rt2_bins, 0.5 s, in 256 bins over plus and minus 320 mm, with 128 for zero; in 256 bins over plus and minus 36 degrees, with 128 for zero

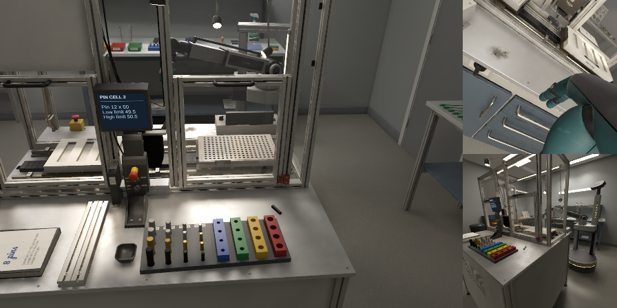R 512 -539 1037, 0 0 -100, 100 -3 0, 93, tips 15 -9 122, 24 103 119, 6 104 123, -9 32 78, -19 32 71. Base. Camera 2446 -91 1718, -87 -5 -49, -7 100 2

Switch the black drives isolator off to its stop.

0 130 125 112 136 123 62 91 128 135 128 128 122 129 128 121 128 128 128 128 128 128 128 128 128 128
